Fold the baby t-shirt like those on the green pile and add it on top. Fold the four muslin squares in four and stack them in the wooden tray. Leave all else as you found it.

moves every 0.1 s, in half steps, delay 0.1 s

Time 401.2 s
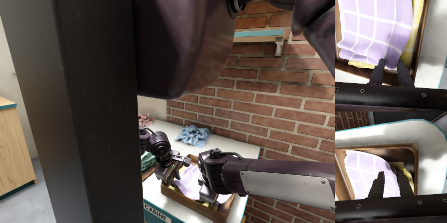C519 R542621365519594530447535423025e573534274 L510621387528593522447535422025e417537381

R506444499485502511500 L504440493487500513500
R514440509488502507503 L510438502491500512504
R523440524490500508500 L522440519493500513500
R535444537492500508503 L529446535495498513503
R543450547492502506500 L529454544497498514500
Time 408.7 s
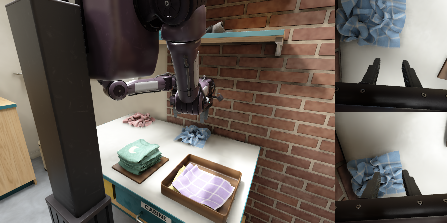C519 R554591476504600506442507419042e522538385 L517591497504600506453507412042e444538439

R502520499e501510513 L502520499e492522498
R503536497e501530513 L503534497e492540498
R501548496e499538512 L503548497e492548498
R499552498e499536512 L500552498e492546500
R499548498e501534513 L500548498e492544500
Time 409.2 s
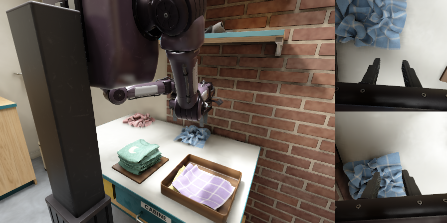C519 R554598476504600506442507419042e522544385 L517598497504600506453507412042e444544439

R499542498e501534513 L500542498e492544498
R500540498e501534513 L503540497e494544499
R500540498e501534513 L503540497e494544499
R500534498e501534513 L503536497e494544499
R500524498e500532510 L501524496e494540499
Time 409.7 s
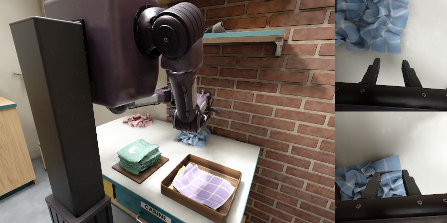C519 R554610476504600506442507419042e522556386 L516610497504600506453507412042e444556439

hold
R499502496
hold
hold
hold
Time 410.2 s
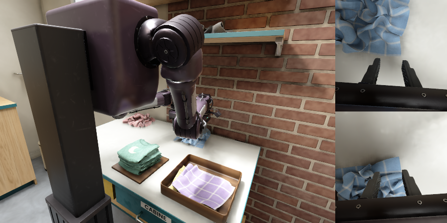C519 R554613476504600506442507419042e522561385 L516613497504600506453507412042e444561439

R501512502498498501500 L504512501500496502500
R503522505498496501500 L503522503498494501500
R504530507495492503500 L505532503495492503500
R504536509495492505500 L505536505495488505500
R504540507495492505500 L505540503495488505500
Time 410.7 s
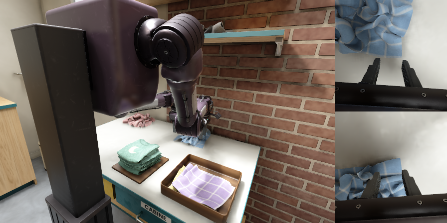C519 R554617477503600503445504417042e523559388 L517617498503600504457505410042e445559441

R503542503495492503500 L504542501495490503500
R502542500 L502542499
R500540498 L502540499500498500500
R500534498 L503534497
R500526498 L502526499
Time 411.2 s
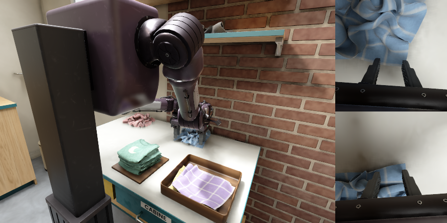C519 R555629479500600500449500414042e526555394 L517629499500600500463500407042e449556444

L500514498
R499504496 L500506498
hold
hold
hold
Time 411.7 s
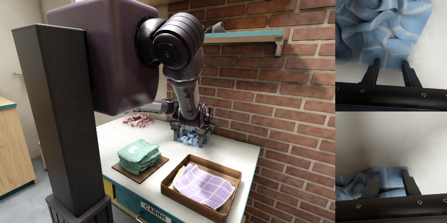C519 R555632479500600500449500414042e527554395 L518632499500600500463500407042e450556444

hold
R501500496 L501500496
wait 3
L500504498
R501504496 L500506498
R501508496 L500508498
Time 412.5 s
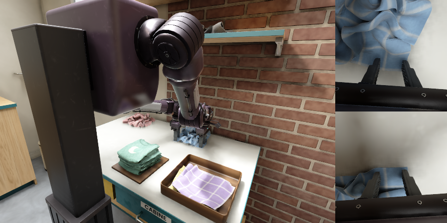C519 R555632479500600500449500414042e527554395 L517632499500600500463500407042e450556444

R499510496 L500510498
R499510496500500500494 L500512498500500500493
hold
hold
L503512497500500500504
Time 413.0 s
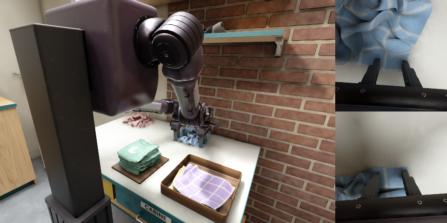C519 R555632479501600500449501414042e527553396 L518632499500600500463500407042e450555445

R499508496
L500510498
R500508498500500502494 L500510498500500500494
hold
R499508496 L501510496500500500493
